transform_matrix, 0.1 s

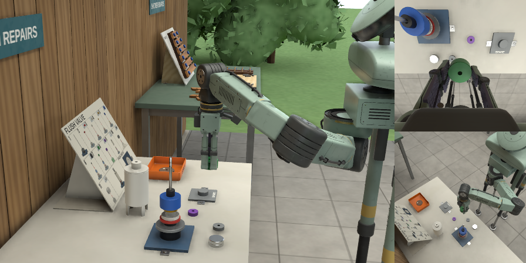R 607 30 201, 0 0 -100, 0 -100 0, 46. Base. Camera 496 1372 691, 11 -95 -29, -99 -12 2
matrix: 1.000 -0.003 -0.003 0.607 -0.003 -1.000 -0.004 0.030 -0.003 0.004 -1.000 0.201; gripper: 0.046
base: 0.000 0.000 0.000

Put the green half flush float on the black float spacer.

matrix: 1.000 -0.003 -0.003 0.632 -0.003 -1.000 0.000 0.059 -0.003 0.000 -1.000 0.238; gripper: 0.036
